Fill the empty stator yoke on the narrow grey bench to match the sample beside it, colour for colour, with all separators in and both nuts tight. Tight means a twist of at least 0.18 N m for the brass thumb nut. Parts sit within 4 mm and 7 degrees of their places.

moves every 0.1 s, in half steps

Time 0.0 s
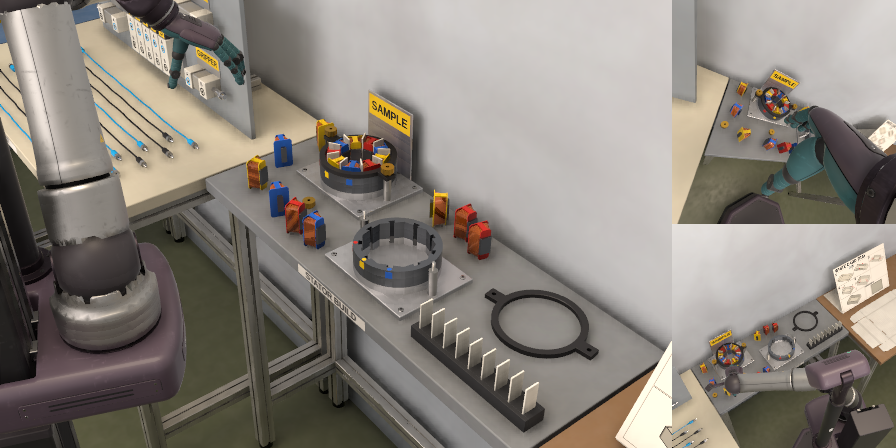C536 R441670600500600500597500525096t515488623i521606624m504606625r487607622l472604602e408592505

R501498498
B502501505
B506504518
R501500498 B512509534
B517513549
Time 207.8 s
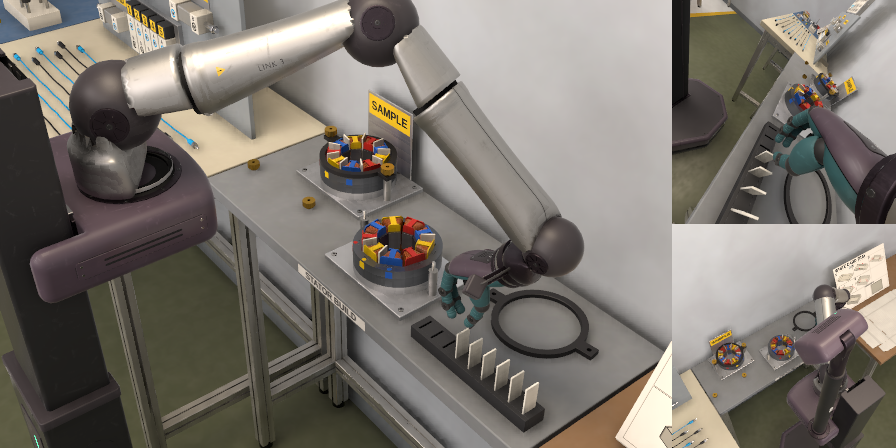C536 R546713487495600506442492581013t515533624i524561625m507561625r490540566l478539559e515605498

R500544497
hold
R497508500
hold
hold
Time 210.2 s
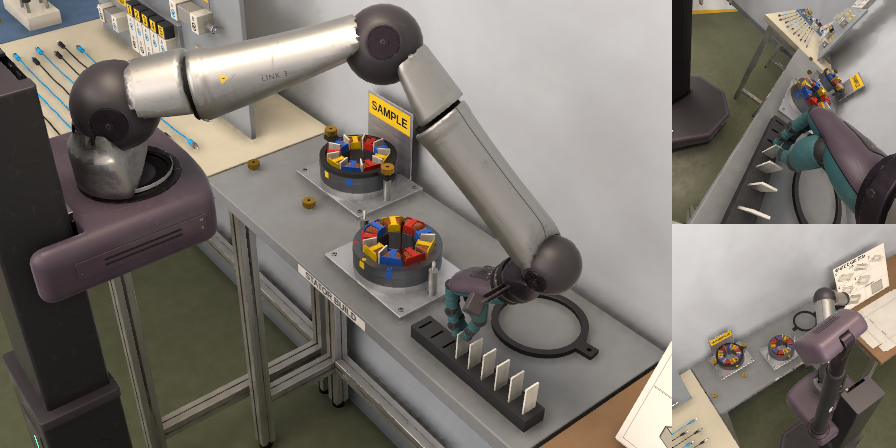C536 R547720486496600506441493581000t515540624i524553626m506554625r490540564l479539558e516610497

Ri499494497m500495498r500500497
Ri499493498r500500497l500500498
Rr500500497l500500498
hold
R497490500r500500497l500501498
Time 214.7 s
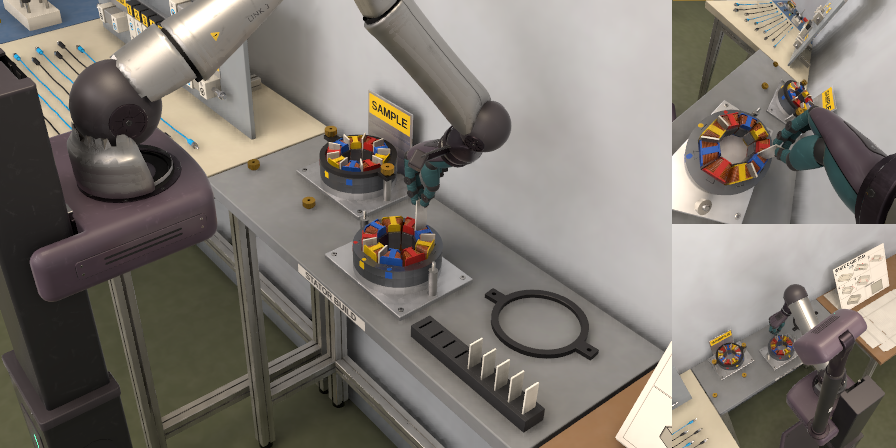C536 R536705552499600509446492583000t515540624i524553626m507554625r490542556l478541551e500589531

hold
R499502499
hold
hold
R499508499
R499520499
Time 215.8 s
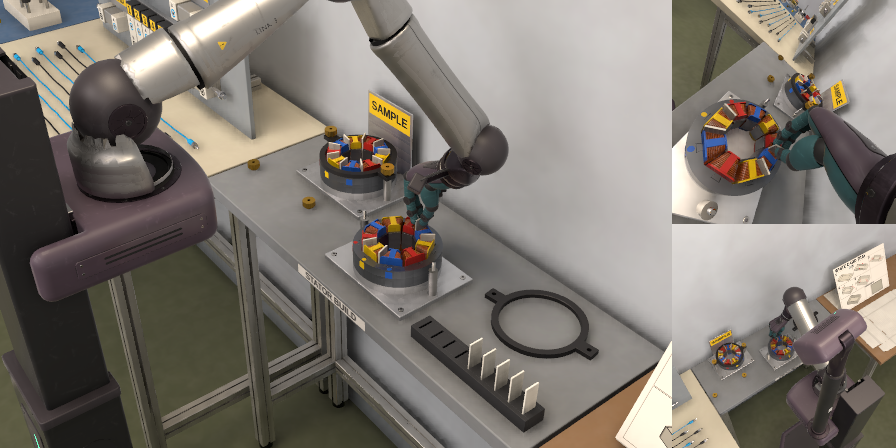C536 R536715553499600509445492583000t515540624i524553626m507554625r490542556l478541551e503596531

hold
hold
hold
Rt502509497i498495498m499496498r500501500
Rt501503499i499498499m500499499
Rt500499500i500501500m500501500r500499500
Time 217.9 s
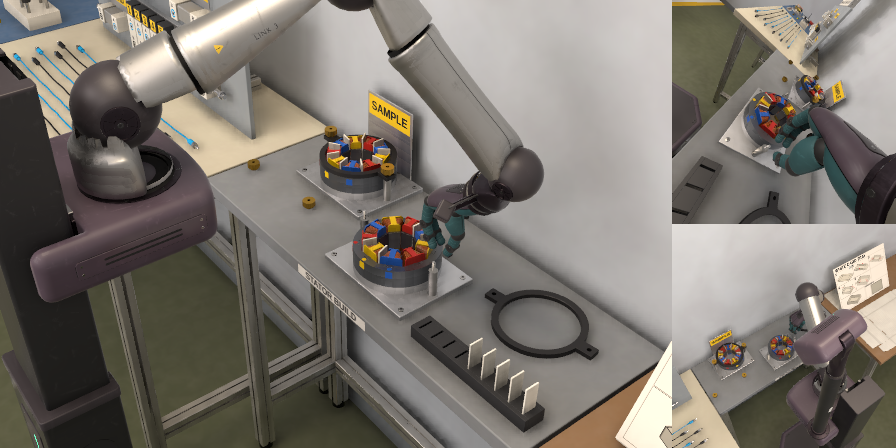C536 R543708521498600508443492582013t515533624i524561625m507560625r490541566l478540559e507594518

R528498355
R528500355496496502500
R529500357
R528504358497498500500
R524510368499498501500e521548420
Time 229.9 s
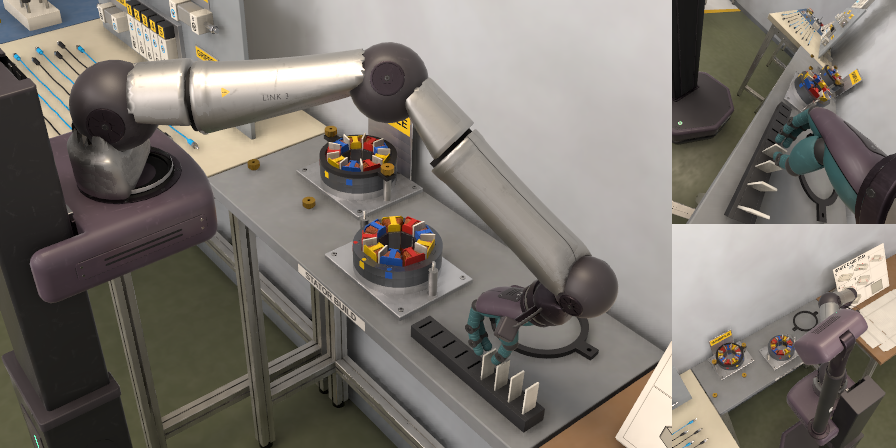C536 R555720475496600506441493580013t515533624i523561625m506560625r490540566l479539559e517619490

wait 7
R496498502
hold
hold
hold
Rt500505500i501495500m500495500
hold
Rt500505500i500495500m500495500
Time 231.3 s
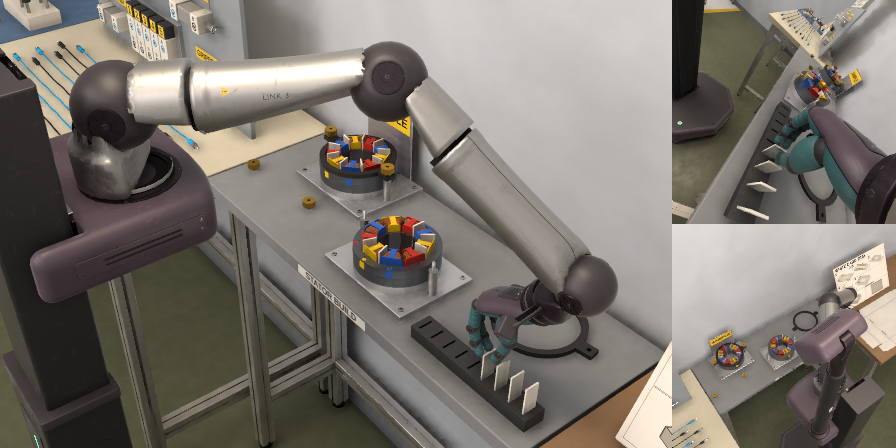C536 R555720475496600506441493581006t515536624i524557625m506557626r490540566l479539559e517619491

Rt500505500i500495500m500494500
Rt500504500i500495500m500495500
Rt500501500i500497500m500499500
Rt501506498i499499499m500498498
Rt501511496i498497498m500497497r500500498l500500498
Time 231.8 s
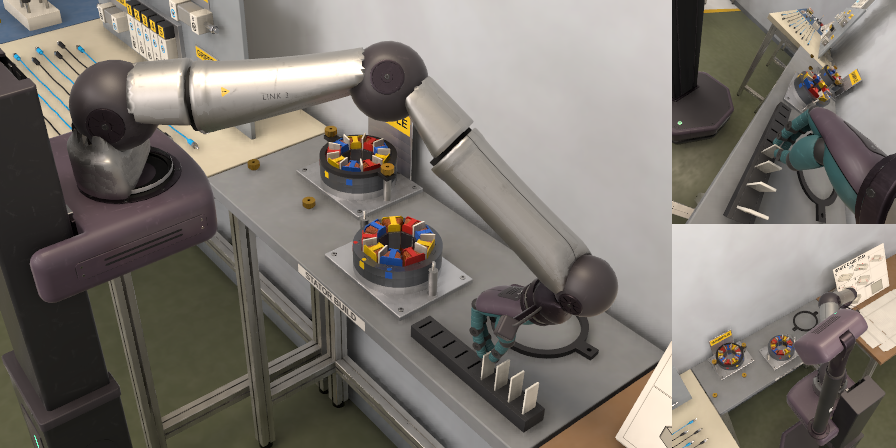C536 R555720475496600506441493581000t515538625i524554626m506554626r490540566l479539559e517619491

Rt501513495i498496498m499495497r500500497
Rt501511496i499495498l501500497
Rt501511496i499494498m499493497r500500497
Rr500500497l501501497
R497496500
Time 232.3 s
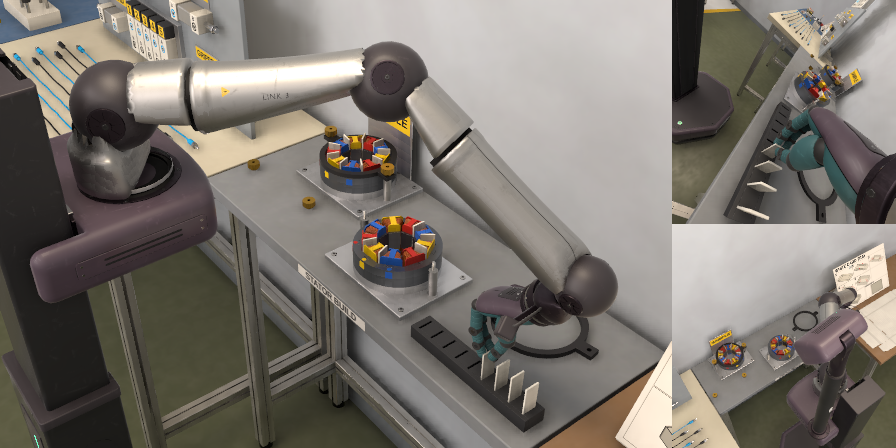C536 R555720475496600506441493581000t515540624i523554625m506553625r490540561l479540555e517619491

R497482500r500500497l500500498
R497464500l500500498
R497436500
R496414502r500501498l500501498
R493398510500496500500
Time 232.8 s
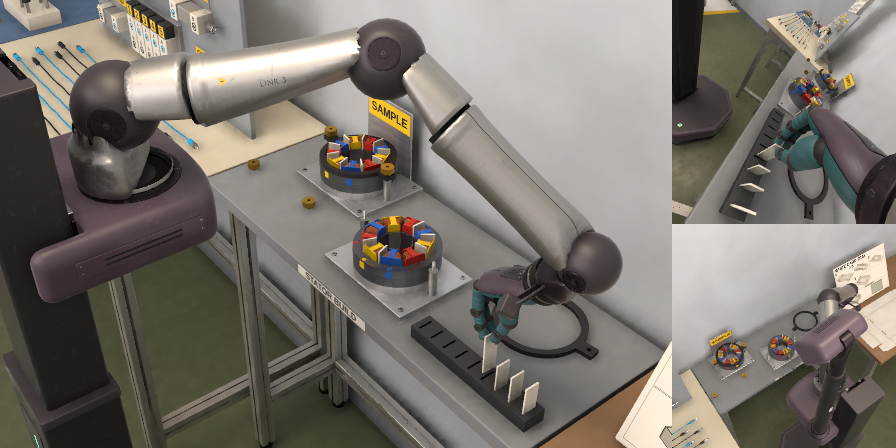C536 R555709475496600506441493580000t515540624i523554625m506553625r490540558l479540552e516612492

R486396525500488500500
R469424558500470500500r499501499l500501499e478428561
R451456593500452500500
R440482618499440501500
R435494630497434500500r500502499
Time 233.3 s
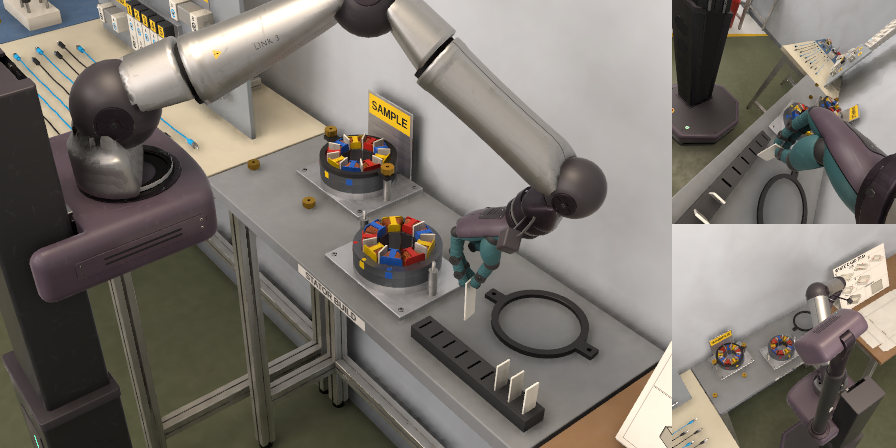C536 R547697491495600504421494560000t515540624i523554625m506553625r490541556l478542551e512598507

R435498630497432500500
R433498628500432500500
R433498628501432501500
R435498627500434503500e441476595
R437500621500436503500
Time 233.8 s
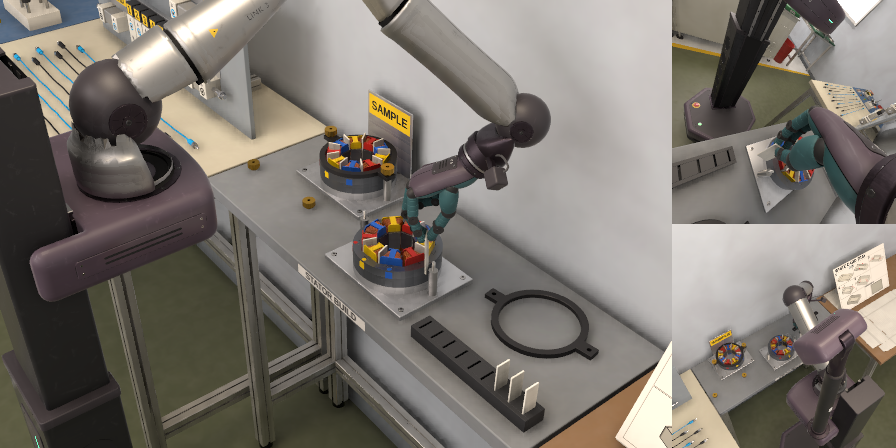C536 R534697519494600501401494514000t515540624i523554625m506553625r490543556l478542551e501591531

R443502608500444503500
R459512579500460500500
R477522547500476500500
R488520519
R496512504501496501500
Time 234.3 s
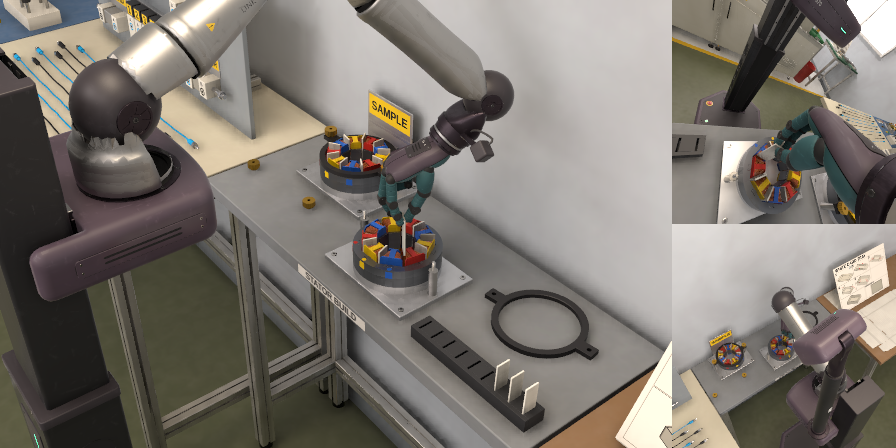C536 R527700532493600499401493490000t515540624i523554625m506553625r490543556l478542551e493591542

hold
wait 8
R500500497
hold
hold
R500504497499494501500
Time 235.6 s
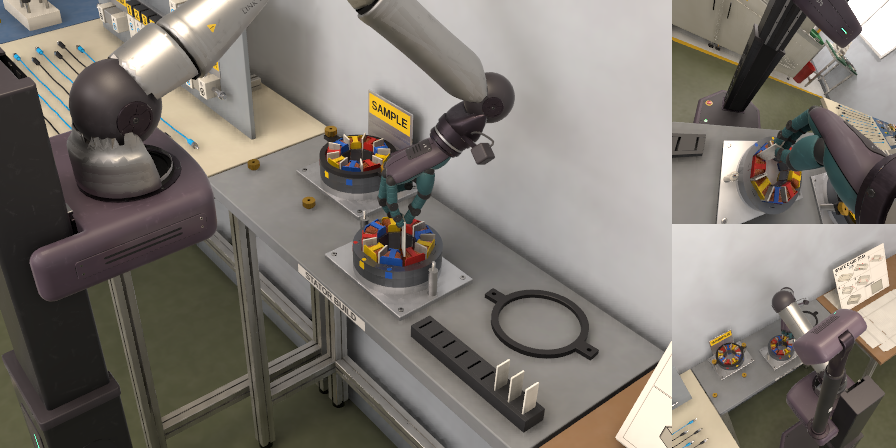C536 R527700532493600500401493490000t515540624i523554625m506553625r490543556l478542551e494592542

R500510497500490503500e501522514
R500518497e501532520
R500526497e502534518
R499528499
R499526499
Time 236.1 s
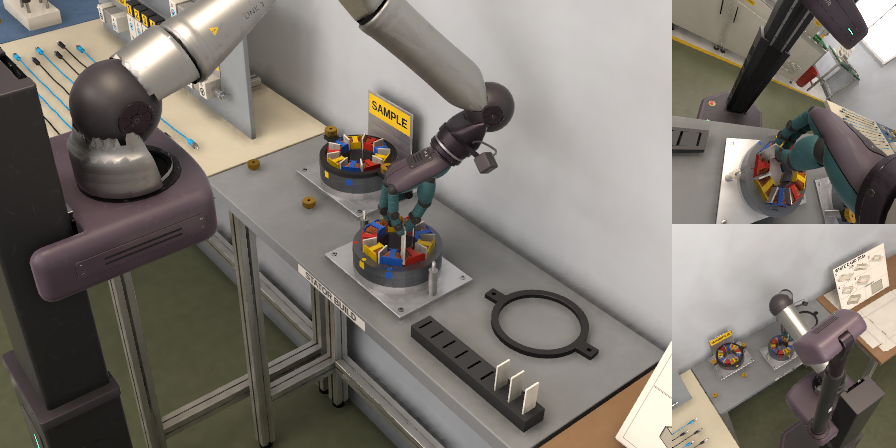C536 R527705532492600499401491486000t515540624i523554625m506553625r490543556l478542551e494597545

R499516499
R499508499500500500500
hold
Rt500511497m500495498
hold
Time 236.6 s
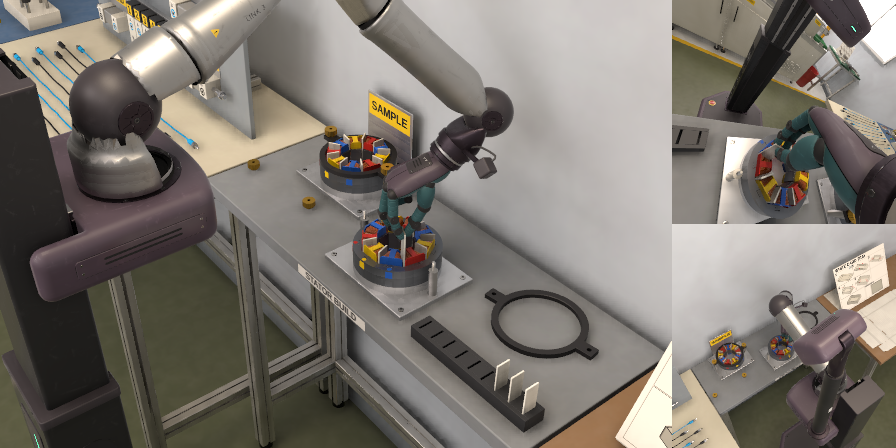C536 R527707532491600499401491486000t515540624i523554625m506553625r490543556l478542551e494598546

hold
R500508497
R500520497
R500536497
R499544499
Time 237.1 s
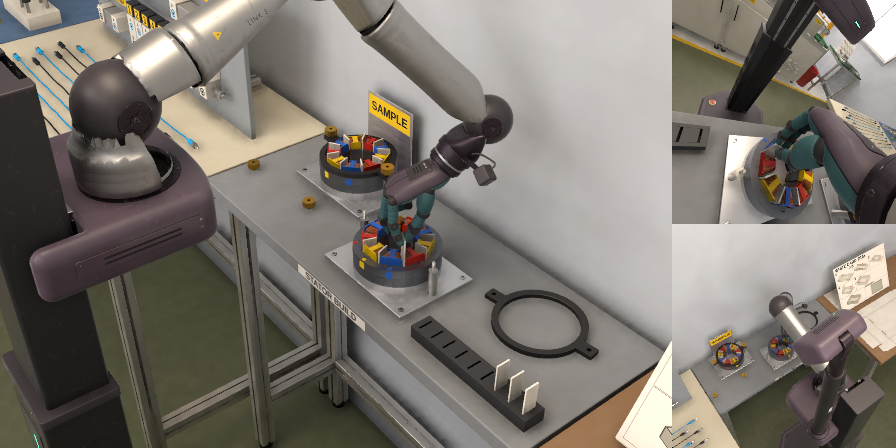C536 R527711532491600499401491486000t515540625i524554625m506554626r490543556l478542551e495601546

R499542499
R499536499
R499522499
hold
hold
Rt500508497i499496498m500495498
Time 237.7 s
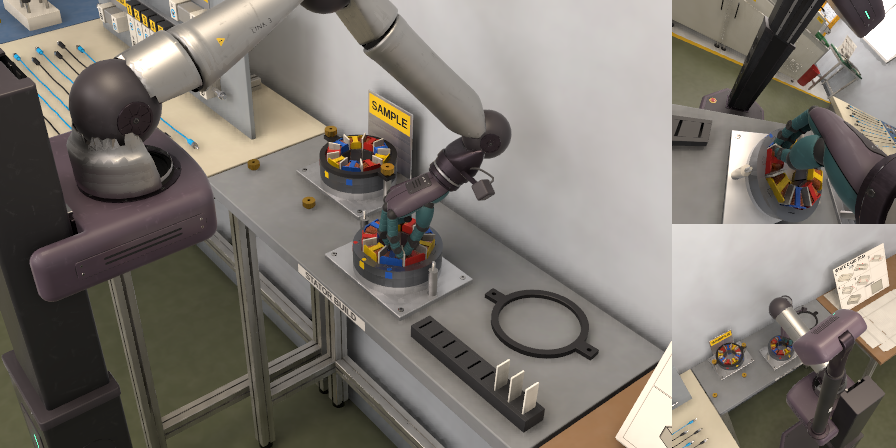C536 R527716532491600499401491486000t515540625i523554625m506554626r490543556l478542551e497606546

Rt500503499i500499499m500498499
Rt500499500i500501500m500501500
Rt500497500i500503500m500504500
Rt500495500i500505500m500506500
Rt500492500i500508501m500508500r500498504l500499501
Rt500492500i500508501m500507500r500499504l501498505
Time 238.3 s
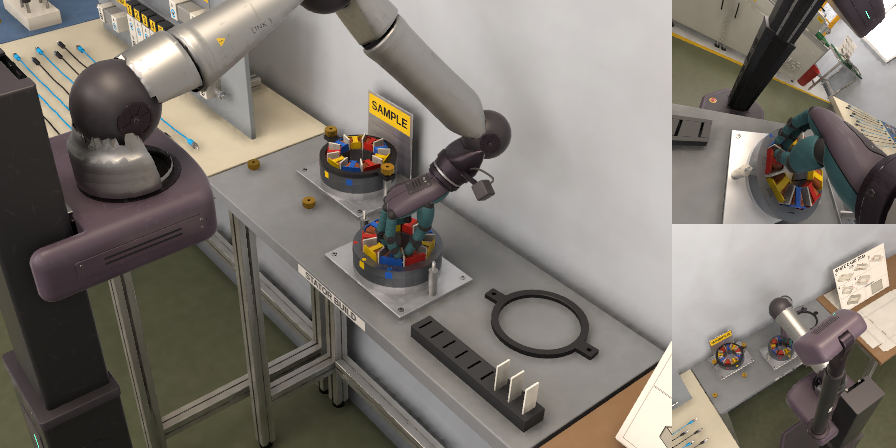C536 R527717532491600499401491486006t515537624i523558625m506558625r490542556l478541551e497606546

Rt500492500m500506500r500498507l500499504
R500498497t500492501i500504500l500499503
R501482499m500499500r500500504l500500502
R503464494500504500500t500493502r500500502
R509454484499528499500t500494501i500497500m500497500r500500502l501500502
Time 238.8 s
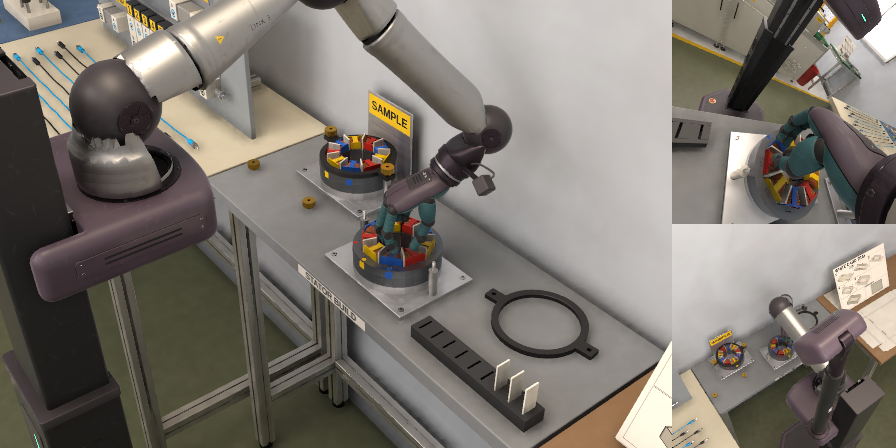C536 R527714532491600499401491486018t515530624i523564625m506562625r490541564l478540557e496604546

R512456468494556497500t500502500r500500502
R519470455493580496500t500504500l500500502
R523484448493594496500r500500501
R525494445493602496500
R525498445493604496500
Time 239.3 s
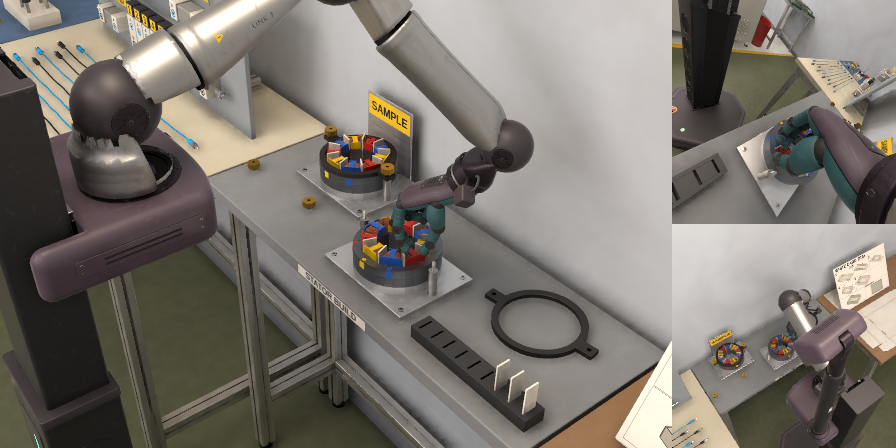C536 R532709523493600498413495548013t515532625i523561625m506560625r490540566l478540559e501599536

R525500445493604496500l501499501
R525500445494602495500e519474439
R525498445493602493500
R525498445494604492500
R525498445495604493500
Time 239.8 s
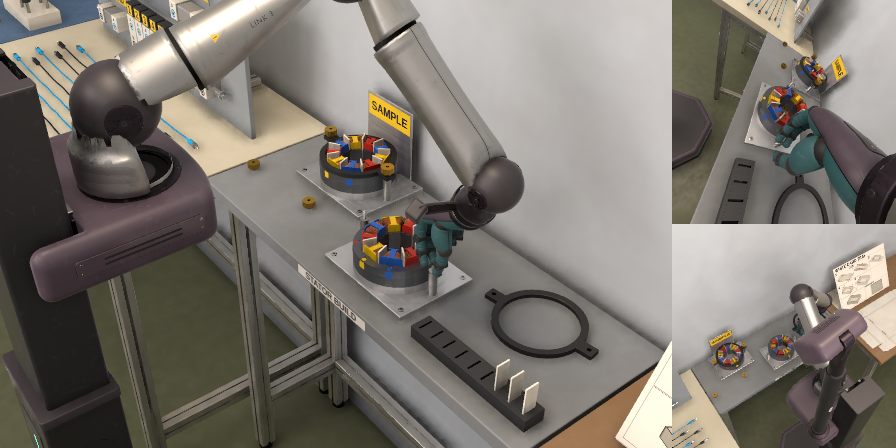C536 R538709511495600497471501596013t515532625i523561625m506560625r490540566l479539560e505593524

R525498445495604493500
R525498445495602493500
R525498445495602493500
R524498446495602493500
R523498445497604492500
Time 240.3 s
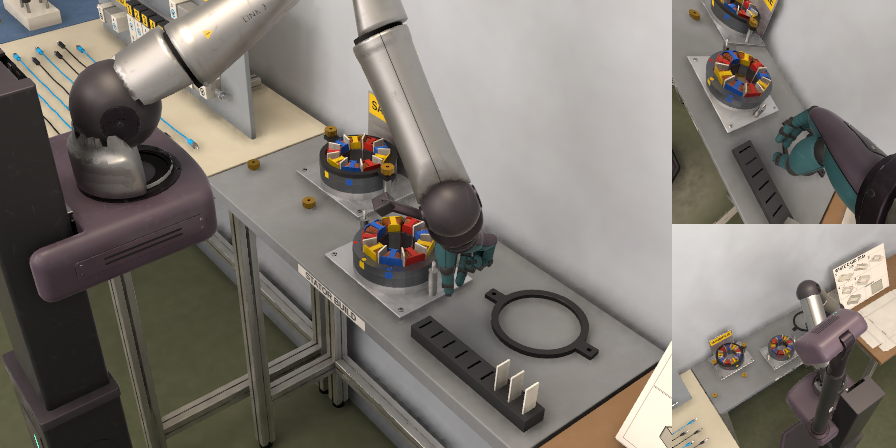C536 R544709500497600497540504592013t515532625i523561625m506560625r490540566l479539560e504587517

R524498446497604492500
R524498446497602492500
R524498446497602492500
R524500446497602492500e486494528
R523500448498604493500e487502542
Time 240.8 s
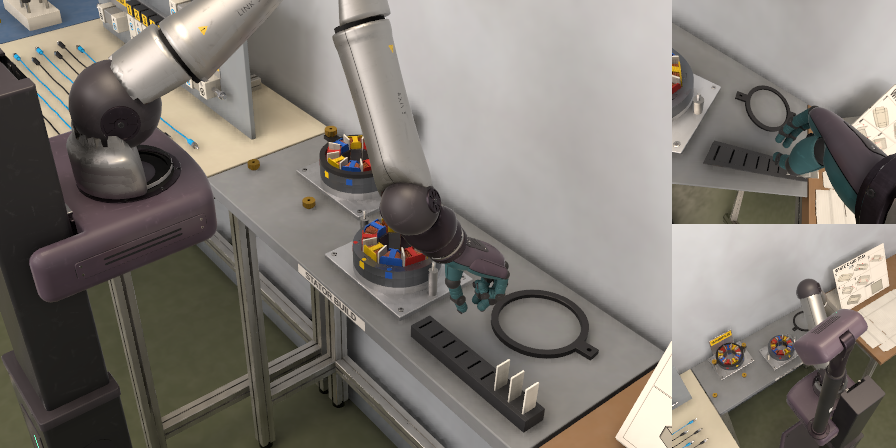C536 R550709487500600496595501530013t515532625i523561625m506560625r490540566l479539560e502582517

R524500449498604493500e486510552
R526498448500602492500e486518560
R526498448498602490500e486526563
R526498448500602492500e488536567
R526500450500602492500e491544567
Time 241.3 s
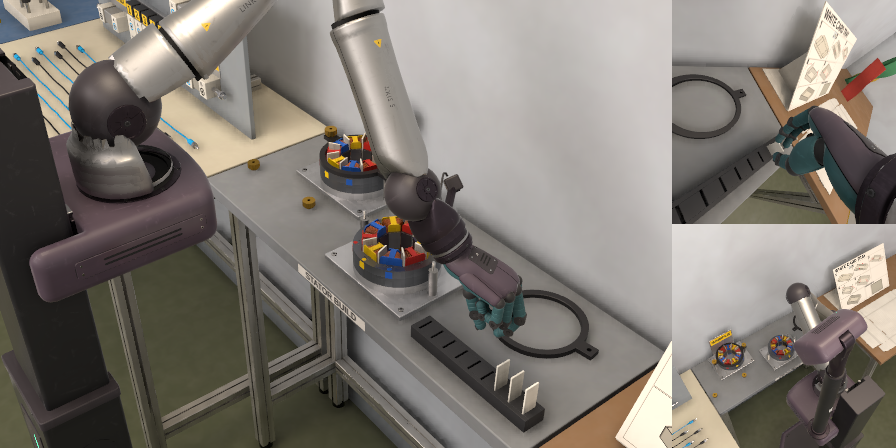C536 R555709477502600496592496462013t515532625i523561625m506560625r490540566l479539560e499586528

R524510455500594492500
R521522462500582492500
R514536475500554494500
R508542488500528497500
R504532496
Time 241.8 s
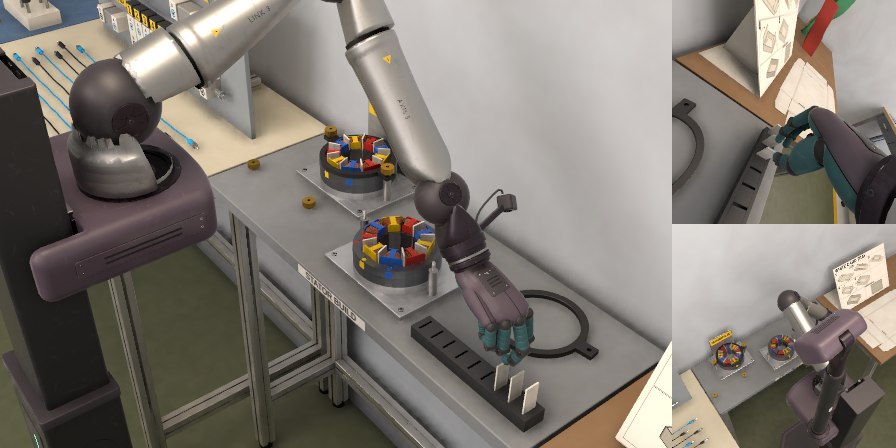C536 R559715469504600495559493420013t515532625i523561625m506560625r490540566l479539560e500598537

hold
hold
hold
hold
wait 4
R499508499
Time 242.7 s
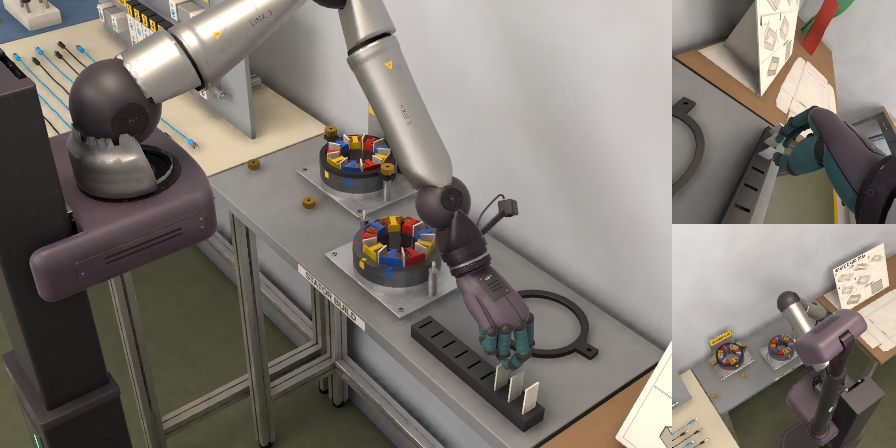C536 R559716469504600495559493420013t515532625i523561625m506560625r490540566l479539560e501600538

R499516499
R499522499
R499522499
R499514499
hold
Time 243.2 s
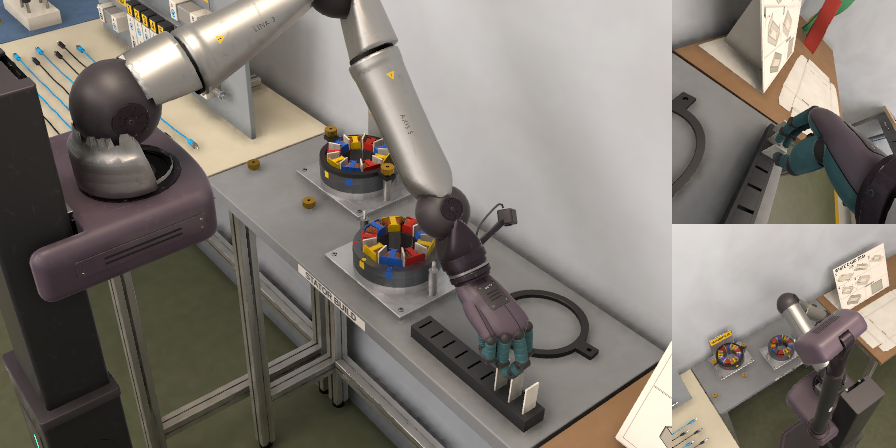C536 R559720469504600494559493420013t515532625i523561625m506560625r490540566l479539560e502604538

hold
hold
Rt500506500i500495500m500496501
hold
Rt500506500i500495500m500495500
Rt500506500i500494500m500494500
